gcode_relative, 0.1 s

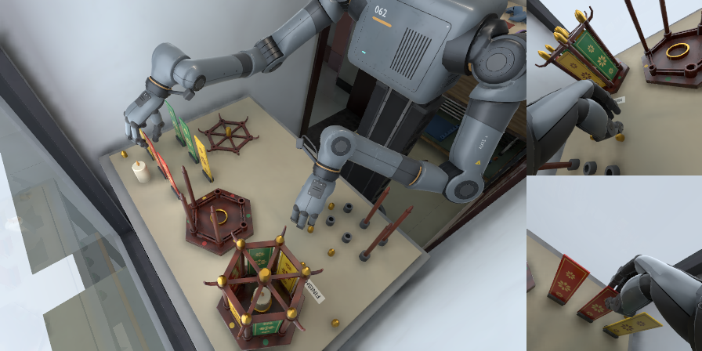R 732 -266 176, 8 2 -100, 100 2 8, 15, tips 17 31 123, 25 63 125, 6 63 125, -13 40 67. L 501 131 87, -1 -1 -100, -90 -43 1, 13, tips 17 -32 123, 25 -62 125, 6 -62 125, -13 -40 66. Base. Camera 827 353 748, -39 -47 -79, -80 60 4

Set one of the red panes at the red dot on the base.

T1 G91 G1 X-0.6 Y0.4 Z-0.7 A-0.1 B-0.1 C0.2 S11.3
T1 M100 (thumb) 0.3 3.5 -0.3
T1 M100 (index) 0.0 -1.3 -0.5
T1 M100 (middle) 0.0 -3.2 -0.1
T2 G91 G1 X0.0 Y0.0 Z0.0 A0.0 B0.0 C0.0 S13.5
